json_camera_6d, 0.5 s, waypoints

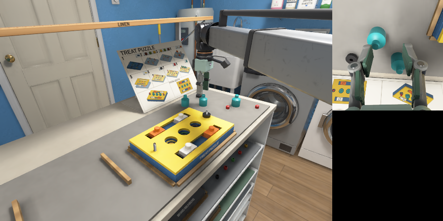R 161 -95 791, 5 89 46, -60 39 -69, 46. Camera 387, -4 -89 -46
{"arm": {"position": [0.161, -0.095, 0.791], "rotation": [0.795, 0.246, -0.555, -0.605, 0.389, -0.695], "gripper": 0.046}}

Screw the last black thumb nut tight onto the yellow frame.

{"arm": {"position": [0.172, -0.123, 0.892], "rotation": [0.998, -0.023, -0.052, -0.035, 0.462, -0.886], "gripper": 0.046}}
